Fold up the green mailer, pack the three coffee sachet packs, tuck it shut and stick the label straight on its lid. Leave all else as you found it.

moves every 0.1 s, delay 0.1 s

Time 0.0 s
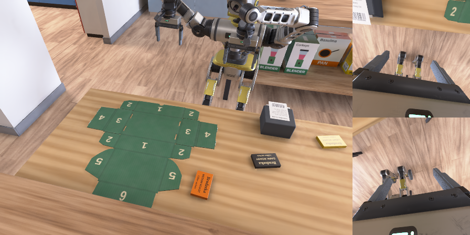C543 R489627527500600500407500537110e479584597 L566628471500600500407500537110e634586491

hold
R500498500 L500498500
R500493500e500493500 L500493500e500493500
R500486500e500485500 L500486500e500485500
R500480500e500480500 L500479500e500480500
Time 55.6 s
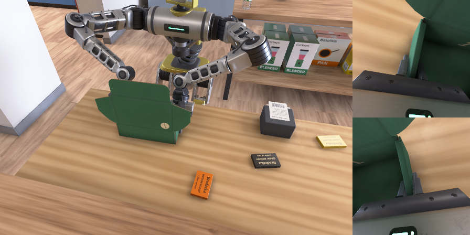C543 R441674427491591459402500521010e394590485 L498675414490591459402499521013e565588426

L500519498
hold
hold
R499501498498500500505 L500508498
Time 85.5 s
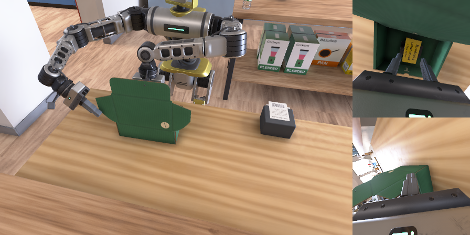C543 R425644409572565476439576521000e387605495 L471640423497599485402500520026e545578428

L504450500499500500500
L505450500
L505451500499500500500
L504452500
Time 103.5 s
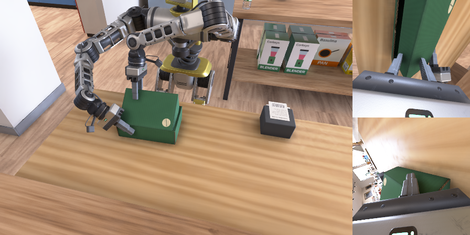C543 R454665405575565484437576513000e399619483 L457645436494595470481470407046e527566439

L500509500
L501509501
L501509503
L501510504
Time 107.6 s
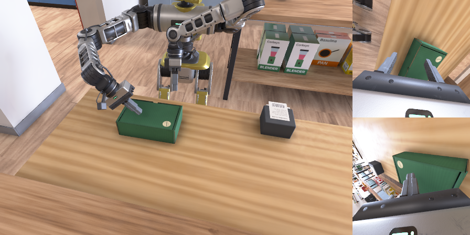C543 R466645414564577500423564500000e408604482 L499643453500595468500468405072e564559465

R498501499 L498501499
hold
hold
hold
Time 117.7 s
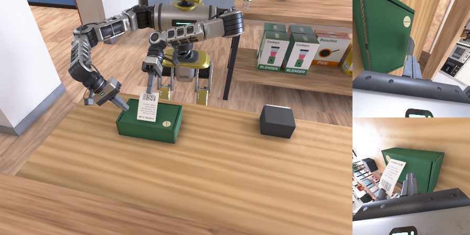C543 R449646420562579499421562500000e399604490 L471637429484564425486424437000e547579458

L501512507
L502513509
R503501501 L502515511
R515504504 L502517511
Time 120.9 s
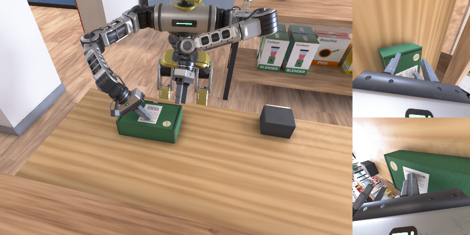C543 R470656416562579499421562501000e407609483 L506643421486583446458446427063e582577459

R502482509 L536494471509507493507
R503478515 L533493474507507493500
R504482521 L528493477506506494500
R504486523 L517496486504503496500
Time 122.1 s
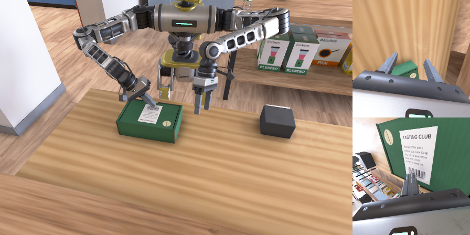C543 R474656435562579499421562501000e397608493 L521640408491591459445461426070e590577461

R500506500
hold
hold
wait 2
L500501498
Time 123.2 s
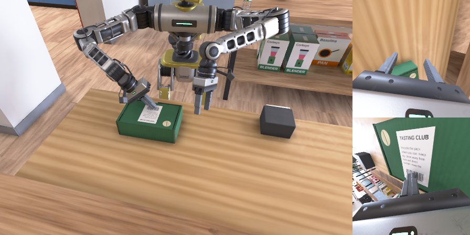C543 R473654435562579499421562501000e396607494 L521640407491591459445461426070e590578461

R473463508500503505500
R460474514501505511531e483479522
R452482516502506513500e483480525 Le500499500
R450486516502507514540
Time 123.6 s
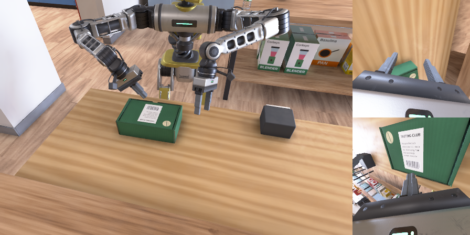C543 R460642440553585497415553506000e390598502 L521640408491591459445461426070e590577461

R450487516502507514540
R450486517502507514540
R452487516501507513530
R458488514501506512500
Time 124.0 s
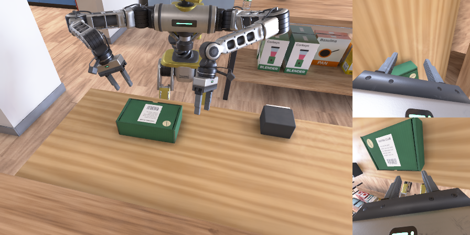C543 R436636448532595494407532518070e384595514 L521640408491591459445461426070e590577461

R475493508501503507500
hold
hold
hold
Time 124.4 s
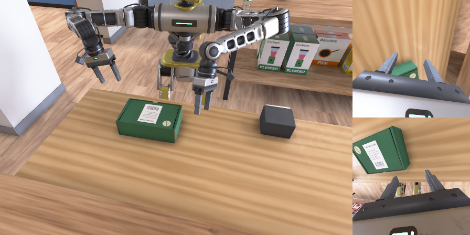C543 R429634450526596494406526521070e384594517 L521640408491591459445461426070e590577461

hold
hold
hold
hold
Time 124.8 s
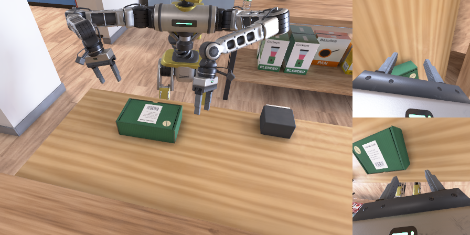C543 R429634450526596494406526521070e384594517 L521640408491591459445461426070e590577461

hold
hold
hold
hold
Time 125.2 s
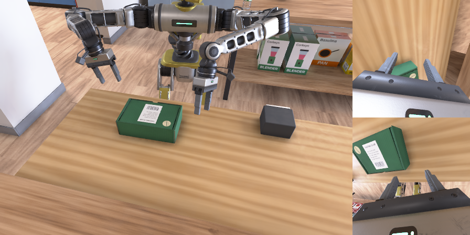C543 R429634450526596494406526521070e384594517 L521640408491591459445461426070e590577461

done
